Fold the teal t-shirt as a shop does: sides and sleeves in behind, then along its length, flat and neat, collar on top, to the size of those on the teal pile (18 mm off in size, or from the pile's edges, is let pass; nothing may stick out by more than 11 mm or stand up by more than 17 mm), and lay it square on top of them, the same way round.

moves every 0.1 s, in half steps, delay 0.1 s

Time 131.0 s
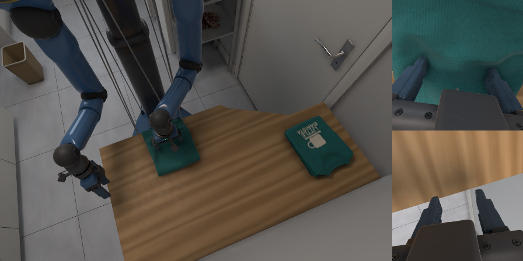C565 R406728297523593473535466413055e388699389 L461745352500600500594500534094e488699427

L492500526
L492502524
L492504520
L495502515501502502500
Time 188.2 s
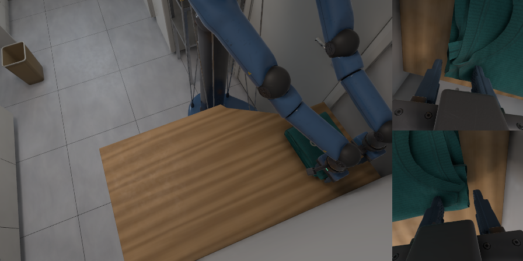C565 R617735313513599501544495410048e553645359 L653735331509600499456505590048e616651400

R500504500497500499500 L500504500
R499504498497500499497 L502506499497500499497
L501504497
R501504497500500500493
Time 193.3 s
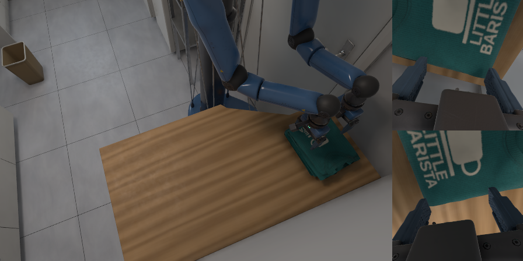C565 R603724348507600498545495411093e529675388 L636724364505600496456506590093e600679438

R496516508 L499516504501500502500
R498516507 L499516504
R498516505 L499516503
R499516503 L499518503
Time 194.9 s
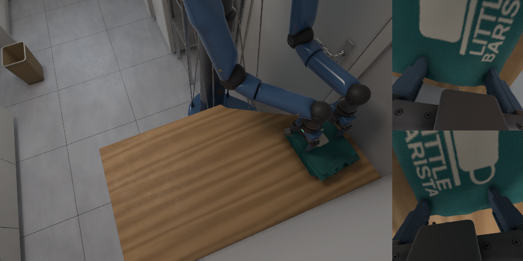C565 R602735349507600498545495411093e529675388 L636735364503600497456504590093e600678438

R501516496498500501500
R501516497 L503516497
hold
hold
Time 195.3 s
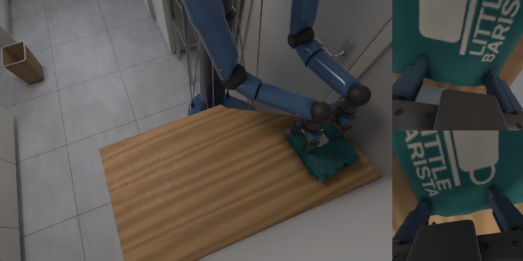C565 R602735349506600499544496411093e529675388 L636735364503600498456504590093e600678437

hold
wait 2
R501506496 L503506497
R500498494495500498500 L503498497494500496500
R502488493 L503488497
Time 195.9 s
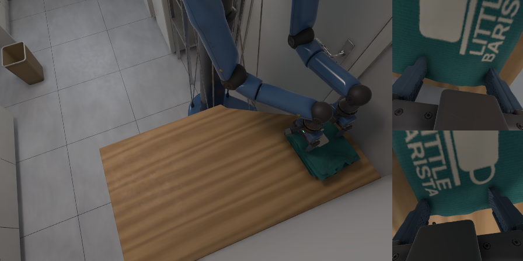C565 R602735348507600498544495411093e528675388 L636735364504600497456504590093e600679438

R502478495 L503478497
R501472496 L501472496497500497500
R502470495497500499500 L500470494
R502474495 L498474494
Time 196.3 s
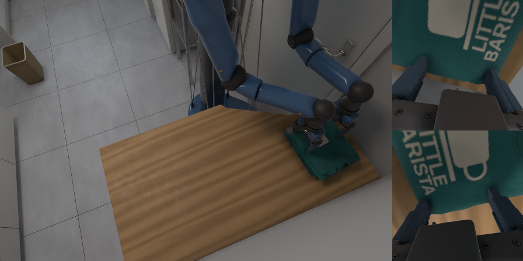C565 R603729347507600496544493411093e529675388 L636729363505600495456507589093e600679438

R503478497 L500478494
R503488497 L501486496
hold
hold
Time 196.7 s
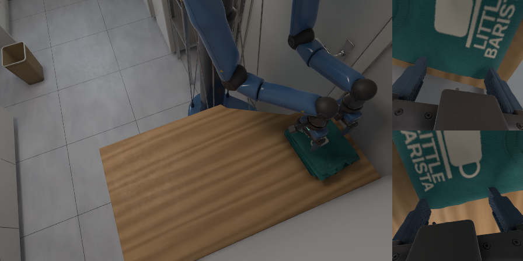C565 R603727346507600496544493411093e529675387 L636726362505600495456507589093e600678437

hold
R498498507501500502460 L496500506501500502460
R496496514503500501460 L493498509501500504460
R497496516502500499460 L491498512501500504460
R496498518503500501460 L490498514
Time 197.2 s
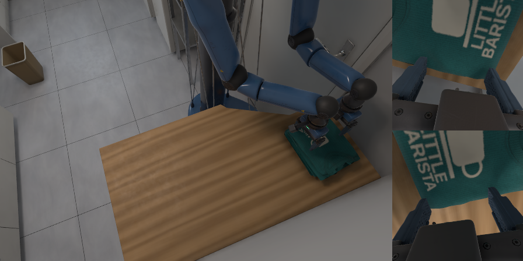C565 R603726348507600497544494411085e529675388 L635726363504600495456506589093e600679438

R497498520503500501460 L489498517501500502500
R497498520503502501460 L487498517501500504460
R495498523503500501460 L487500517503500503460
R495498523503500501460 L487500517503500503460
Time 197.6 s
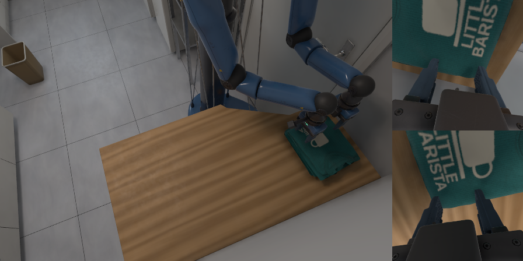C565 R602726352506600499544496410050e528676389 L633726367502600496456504590053e598679440

R495502523504500501465 L487500517501500504460
R495504523 L487504517501500504460
R497506520503500501500 L487506517501500504461
R498506520503500501500 L486506515501500504500
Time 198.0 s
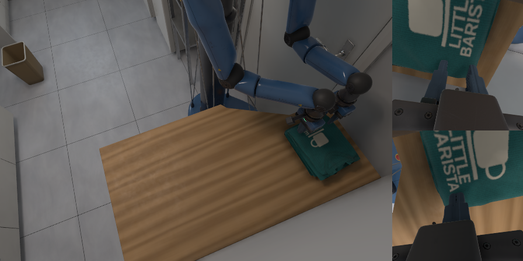C565 R601726358506600501544499410000e526677392 L630726371499600498456502590017e597680444

R498508518 L489510512
R498512513 L491512510501500502500
R499514509502500499500 L493514509
R498516507 L496516506
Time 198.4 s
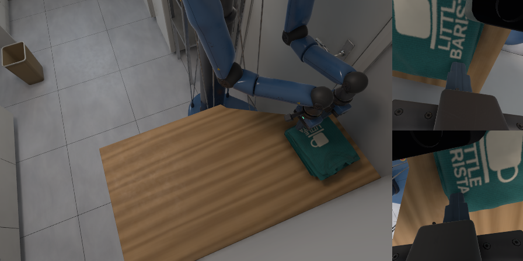C565 R601728361505600502544500410000e525677393 L628728373497600498455500590000e596681446

R498518505 L497518503
R499516503 L499516503
R500514500 L500514500
R500514500 L500514500
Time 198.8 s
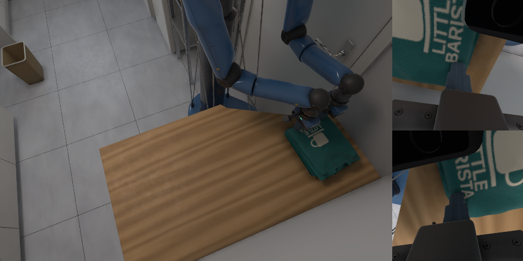C565 R600732362505600503544500410000e525678393 L627732374497600498456500590000e595681447

R500512500 L500512500
R500510500 L500510500
R500510500 L500508500
R500508500 L500508500
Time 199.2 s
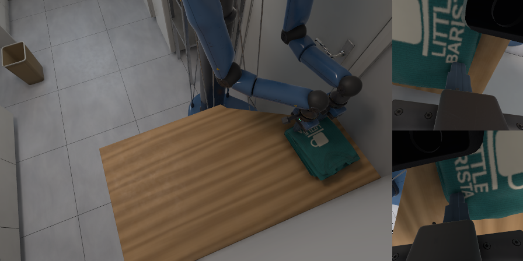C565 R601735362505600503544500410000e525678393 L627735374497600498455500590000e595681447

R500506500 L500508500
R500506500 L500508500
hold
L501506502
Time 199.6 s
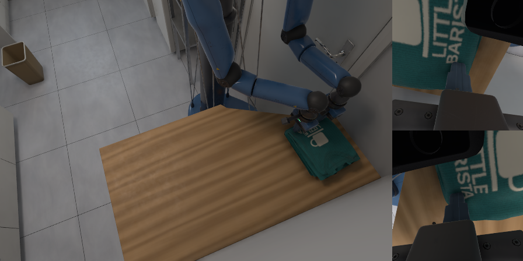C565 R601736362506600503544500410000e525678393 L627736374497600498455501590000e595681447

R498504501
R497504503 L499506504
L498506505
R498504505 L498506505
R496504506 L496506508
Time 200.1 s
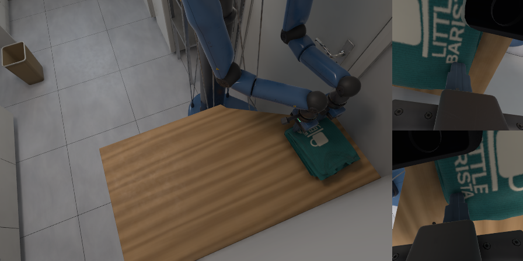C565 R600736362506600503544500410000e524678393 L627736374497600498456501590000e595681448

R496504506 L496506508
R496504506 L496506508
hold
hold
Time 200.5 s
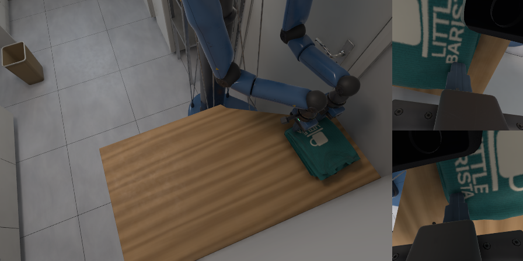C565 R600736363506600503544500410000e524678394 L627736375498600498455501590000e595682449

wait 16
R498504505 L498506507
R496504506
R496504506 L496506508
R496504508 L497506510
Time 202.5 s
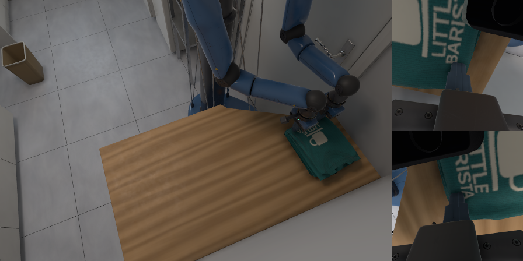C565 R600736363506600503544500410000e523678394 L626736375498600497455501590000e594682449

R496504508 L497506510
R496504506 L496506508
hold
R497504503 L498506505
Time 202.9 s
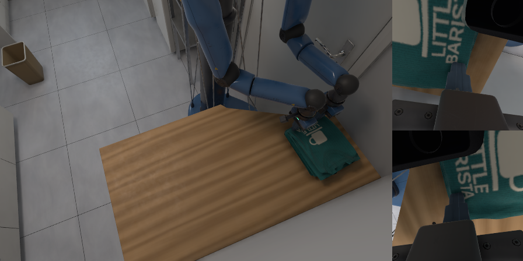C565 R599736364506600503544500410000e523678394 L626736376498600498455501590000e594682450

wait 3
R498504501 L501506502
R499504498 L500506500
R501504496 L501506497
R502504495 L503506497
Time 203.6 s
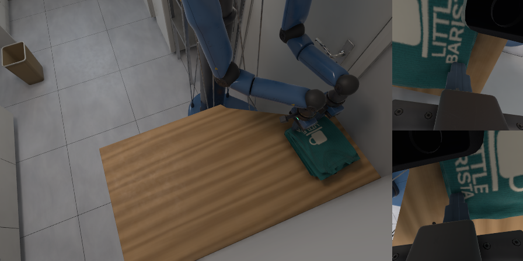C565 R600736364506600503544500410000e523678394 L626736376497600498455501590000e594682450

R502504493 L504506494
R504504492 L504506492
R505504490 L506504492
R505504490 L506504492
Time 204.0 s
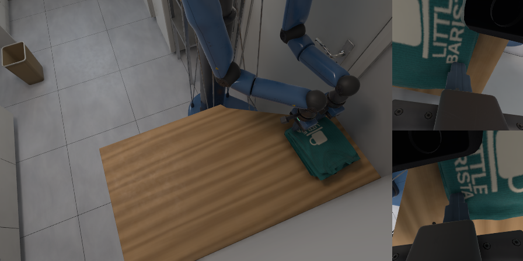C565 R600736363506600503544500410000e524678393 L627736375497600498456500590000e595681448

R504502492 L506504492
R502500493 L504502492
R502496495 L502498495
R502490495 L502492495
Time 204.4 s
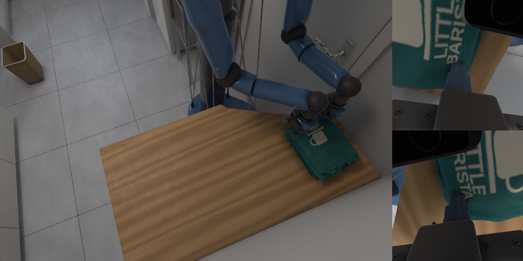C565 R600735362505600503544500410000e525678393 L627735374497600498456500590000e595681447

R501482497 L502482495
R501474497 L501476497
R501470496 L501472497
R504468492 L502468495
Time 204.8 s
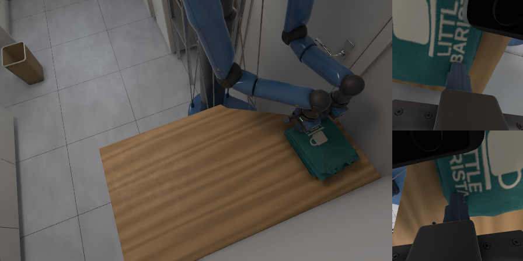C565 R601731361505600503544500410000e525677393 L628731373497600498456500590000e596681446

R506472492 L505470490
R507474489 L506472487
R505480490 L504480488
R504486492 L504488492
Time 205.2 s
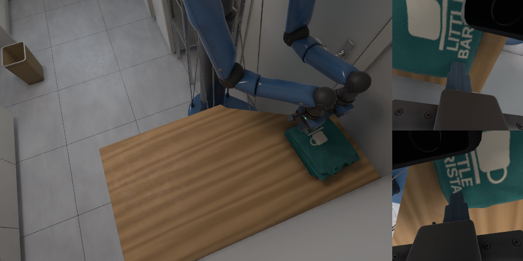C565 R602724358506600503544500410000e527676391 L629725371497600498455500590000e597680443

R501494496 L502494495
hold
hold
hold
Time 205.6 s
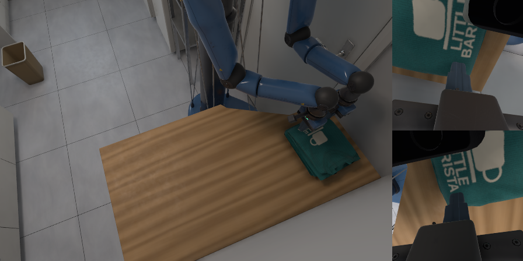C565 R602724358505600503544500410000e528676391 L629724370497600498455500590000e598680442

R498488501497500499510 L499488504499500498510
R496474501496500499520 L500474506498500494520
R491464503491500499500 L498464511495500491500
R486458507489500498535 L495458517494500489535
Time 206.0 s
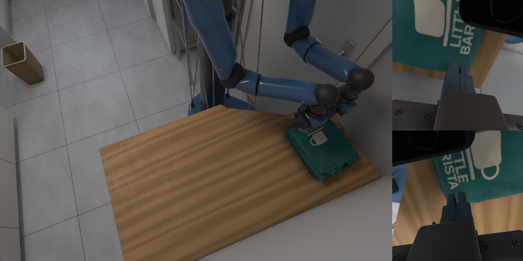C565 R601719358506600499544497410019e527677392 L629719371501600496456504589019e596681444

R477454514487500494500 L493452528492500490500
R468450524485500493528 L490448537488500489528
R458452536482500491500 L484450550483500489500
R449454543480500492528 L480454558481500490528
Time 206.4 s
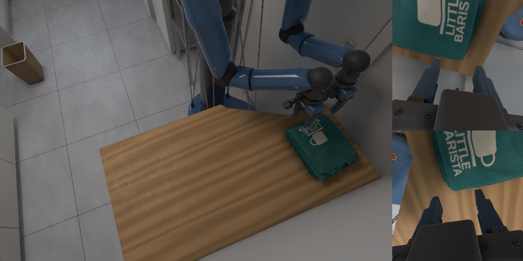C565 R595708363512599488544484412061e518680397 L627708379509599487456516589061e592682454

R444456547480500492500 L478458563480500490500
R449462548482500491519 L480462562480500492519
R457470541485500493500 L483470553485500493500
R466478531489500493500 L486478539490500495500
